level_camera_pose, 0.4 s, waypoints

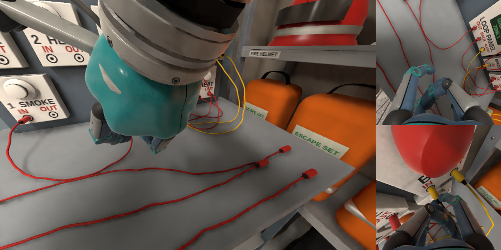R 81 21 538, 2 73 68, 49 59 -65, 0, tips 0 24 80, 9 0 124, 0 -5 97, -8 0 123. L -69 98 145, -43 77 46, -54 -63 56, 0, tips 0 -24 80, 17 0 123, 0 5 96, -17 0 123. Base. Head 0 32. Camera 246, 0 53 85, 100 0 0
R520505385502573568549559435000t500500500i500500500m500500500r500500500 L483524286457577546446437556000t500500500i500500500m500500500r500500500 B500500500 E500500

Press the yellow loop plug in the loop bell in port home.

R520505384502573569549559436000t500499504i491500497m500494490r507500499 L483525286457578546446437556000t500501504m500506490
